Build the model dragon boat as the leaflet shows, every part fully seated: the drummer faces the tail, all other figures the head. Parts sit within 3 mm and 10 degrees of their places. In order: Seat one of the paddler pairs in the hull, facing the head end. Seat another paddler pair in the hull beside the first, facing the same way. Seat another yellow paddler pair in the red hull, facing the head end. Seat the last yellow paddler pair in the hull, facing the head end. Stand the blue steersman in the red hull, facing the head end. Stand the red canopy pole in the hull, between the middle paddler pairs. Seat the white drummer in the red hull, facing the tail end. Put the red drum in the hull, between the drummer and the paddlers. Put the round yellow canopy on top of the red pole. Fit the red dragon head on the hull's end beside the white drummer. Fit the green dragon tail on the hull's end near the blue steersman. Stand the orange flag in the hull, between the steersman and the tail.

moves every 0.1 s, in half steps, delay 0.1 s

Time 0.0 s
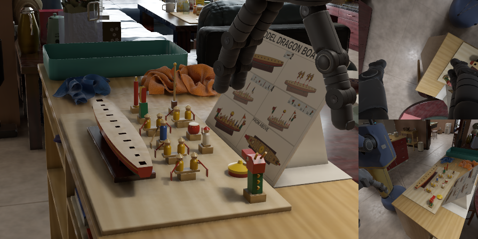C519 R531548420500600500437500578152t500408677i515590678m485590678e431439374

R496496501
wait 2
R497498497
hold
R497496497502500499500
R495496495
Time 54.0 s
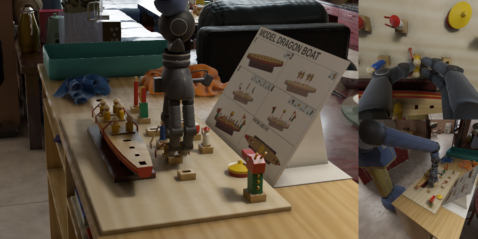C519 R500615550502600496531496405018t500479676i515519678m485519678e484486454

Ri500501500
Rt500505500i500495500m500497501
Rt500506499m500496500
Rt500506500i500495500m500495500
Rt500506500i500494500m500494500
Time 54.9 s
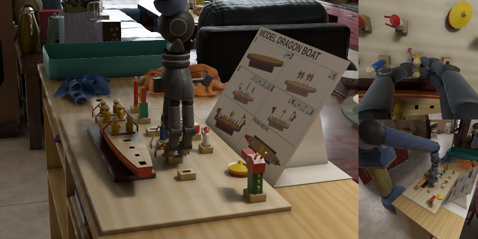C519 R500615550502600496531496405005t500485677i515512679m485513679e484486454

Rt500515494i500492496m500491496
Rt500514494i500491496m500490496
Rt500513494i500490496
R498490499t500513494
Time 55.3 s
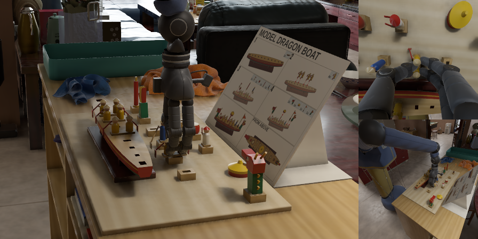C519 R500615550502600496531496405002t500488676i515512678m485513678e484486454

R498478499
R496454501
R492430500
R479410494
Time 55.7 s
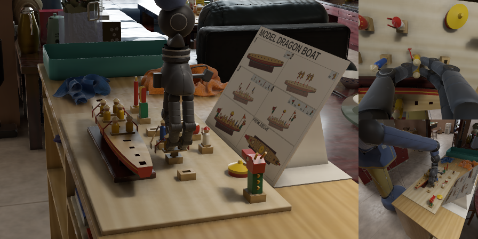C519 R499609550502600496531496405002t500488676i515512678m485513678e483482452

R460406487
R437424479499498502500e484458469
R421450472499496502500e488472468
R413474468499494502500e494488469
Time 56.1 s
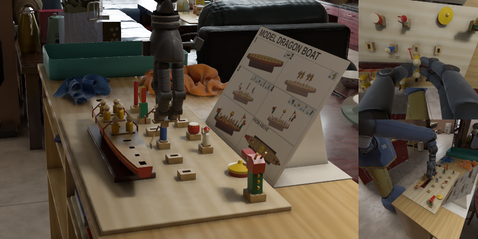C519 R490592547502600497532496405002t500488676i515512678m485513678e480473444

R419494469
R441516480499498504500
R464534488
R483534495
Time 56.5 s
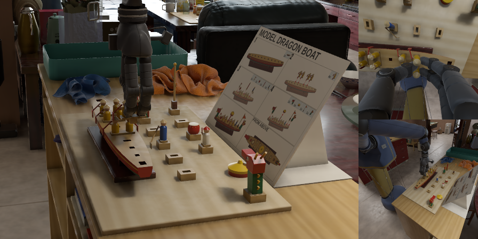C519 R475593541501600497534497406002t500488676i515512678m485513678e480474441

R492524498
R494512498
hold
hold
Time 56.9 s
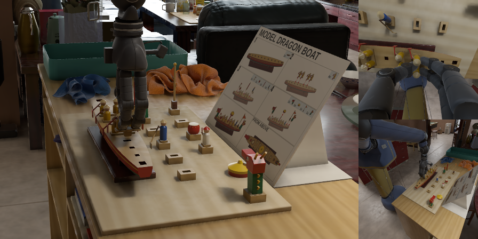C519 R474598540500600496534496406002t500488676i515512678m485513678e481476441

R498496501
hold
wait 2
R496500501499500498500
R496502501497504495500
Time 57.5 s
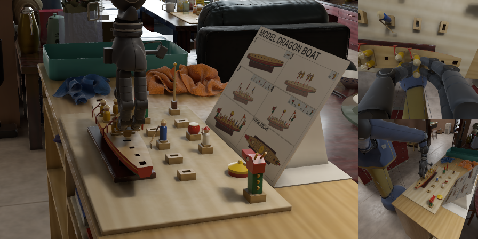C519 R474598541501600496534496406002t500488676i515512678m485513678e481476442

R497506503497506495500
R498508501
R496508499
R496506499
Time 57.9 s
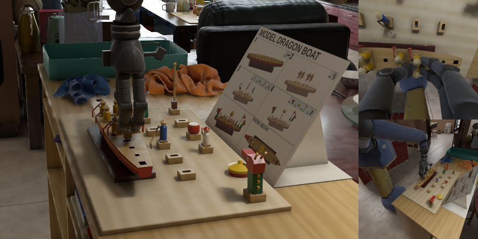C519 R474600541503600495532494405002t500488676i515512678m485513678e481477444

R498506499
R498508501
R498508501
R498508501
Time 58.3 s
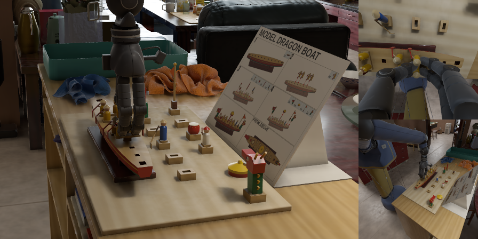C519 R474602541503600495532494405002t500488676i515512678m485513678e482478444

R498508499
R498508499
R498504501
R498496499
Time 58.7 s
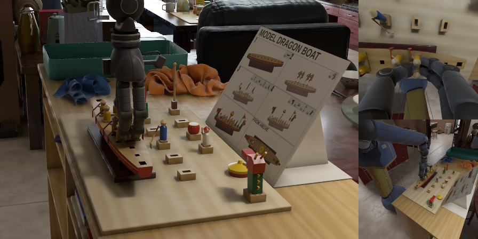C519 R474603541503600495532494405002t500488676i515512678m485513678e482479444

hold
R498498501
hold
hold
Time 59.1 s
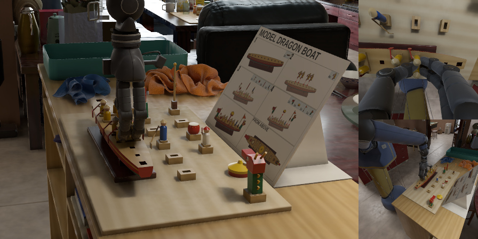C519 R474603541503600495532494405001t500488676i515512678m485513678e482479444

hold
R496496499t500512495
Rt500506497i500495498m500495498
Rt500497499i500502499m500502499
R498496501t500493500i500506500m500505500
Rt500493501i500506501m500506501
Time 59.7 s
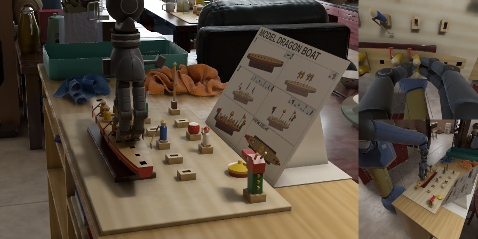C519 R474603541503600495532494405007t500485676i515514677m485514677e482479444

Rt500494501i500505501
Rt500494500i500505500m500505500
R496488499t500495500i500505500m500505500
R496476501t500497500
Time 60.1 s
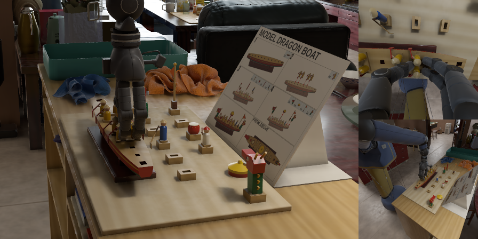C519 R474603541503600495532494405021t500477676i515520678m485521678e482479444

R498456501m500502500
R498440501500502500500
R499446504500510500500
R500462506501522498500e492480498
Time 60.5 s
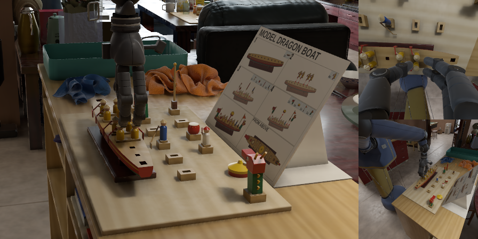C519 R474592541503600496529495404024t500476676i515522678m485523678e480474442

R504480509501540498500e487468509
R506492514503556497500e490476514
R509496519503570497500e501500511
R509498519503578497500e508518508
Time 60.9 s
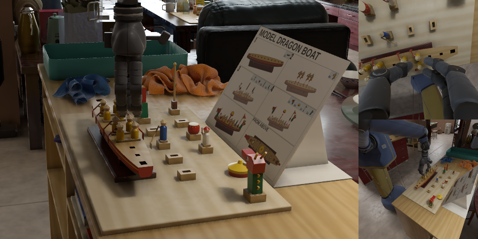C519 R476590544503600496490496401024t500476676i515522678m485523678e479470444

R511498520503582497500e508520508
R511498520503582497500e508520508
R509496521503582497500e510522509
R509496521503582497500e510520509
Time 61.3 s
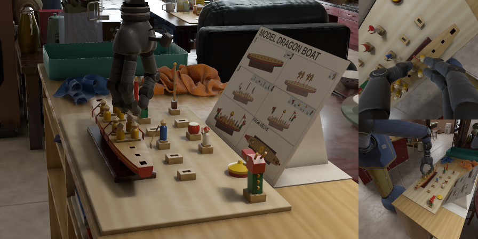C519 R479590548502600497435499424024t500476676i515522678m485523678e480473446

R509498519503582497500e498494514
R511496520503584497500e494486515
R509496521505584497500e501502513
R509498519505582497500e508518508
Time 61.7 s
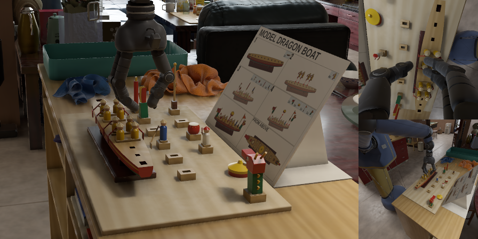C519 R482590553503600499403502476024t500476676i515522678m485523678e480472450

R511498520502582499500e510522509
R511498520502582499500e509526511
R511498522504582499500e503510513
R509496521504582499500e496490515
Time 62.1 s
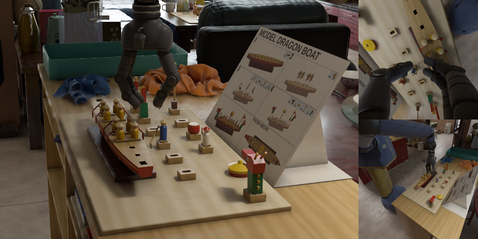C519 R485591557502600500407502536024t500476676i515522678m485523678e481475452

R509494521504582499500e498494516
R509496519502584499500e505514512
R512500518504584501500e509526511
R511498520504582501500e508522508
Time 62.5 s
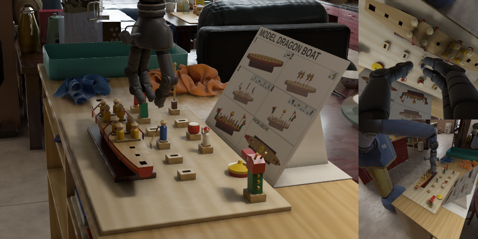C519 R487590561502600501445500584024t500476676i515522678m485523678e481476455

R511496520504582499500e500502516
R509498521504582501500e497496518
R509496521504582501500e502508515
R509496519504582501500e507520512
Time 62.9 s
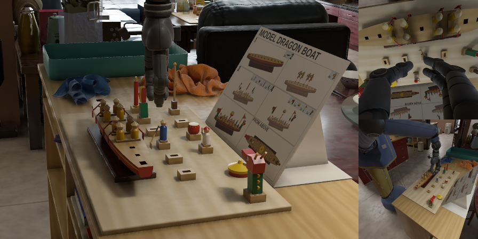C519 R490590566502600503503497600024t500476676i515522678m485523678e481476458

R509498519504582501500e509528511
R509500519504580501500e502510515
R508510517504570501500e497498518
R506520514502558501500e502510515
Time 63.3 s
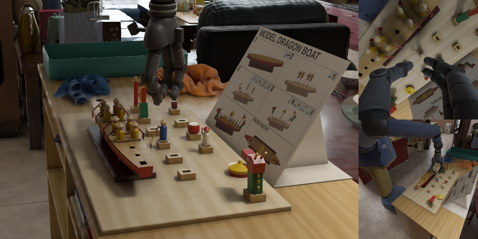C519 R493592570503600504557495582024t500476676i515522678m485523678e481477461

R504542509502538501500e511532513
R501556504502522501500e514542510
R498548499e511534505
R496526501
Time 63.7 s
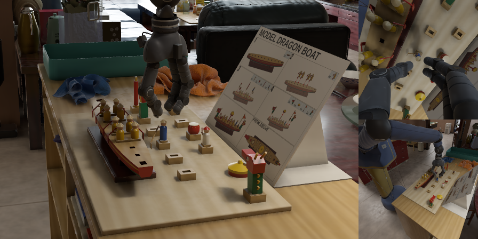C519 R494602571502600504572495569024t500476676i515522678m485523678e483483463

R496506501
hold
R498496499
R498498499
